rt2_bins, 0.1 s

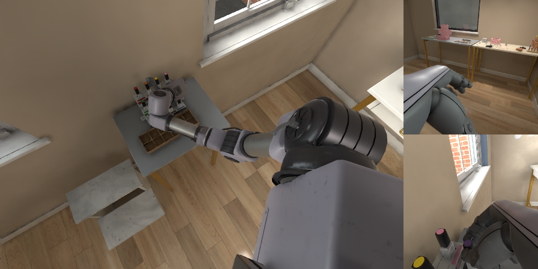R 502 -524 942, 53 -43 -73, -62 -79 2, 9, tips 14 34 124, 21 58 125, 5 59 125, -12 42 56, -28 40 51. L 515 413 1033, 63 9 -77, 4 -100 -9, 96, tips 15 12 123, 26 -105 124, 5 -106 125, -16 -106 122, -40 -102 103. Base. Camera 181 -55 1655, 14 -37 -92, -94 -35 0

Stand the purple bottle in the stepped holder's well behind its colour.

0 128 127 126 128 128 128 255 128 128 128 128 128 128 128 128 128 128 128 128 128 128 128 128 128 128 128 128 128 0 128 128 128 128 128 128 128 128 128 128 128 128 128 128 128 128 128 128
